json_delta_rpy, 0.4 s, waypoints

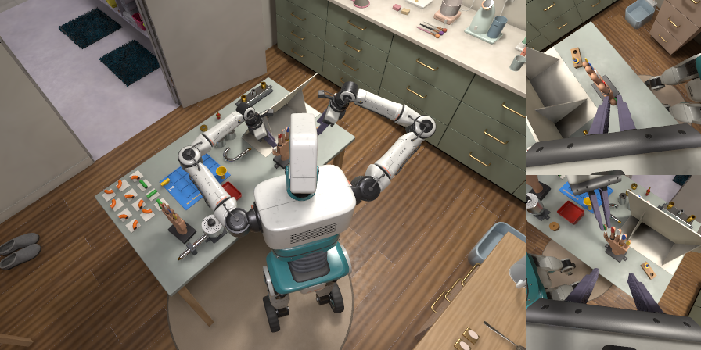R 415 -193 309, 23 33 -91, 82 -57 0, 70. L 482 -6 202, -2 -41 -91, -100 3 1, 17. Base. Camera -557 227 1526, 55 -9 -83, -26 -96 -7

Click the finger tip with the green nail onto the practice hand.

{"right": {"position": {"x": -0.5, "y": 0.7, "z": 0.2}}, "left": {"position": {"x": -0.8, "y": -1.6, "z": -15.5}, "rotation": {"roll": -0.2, "pitch": -0.3, "yaw": 0.1}, "grip": 0.00}, "base": {"forward": -0.1, "left": 0.0, "turn_left": 0.0}}
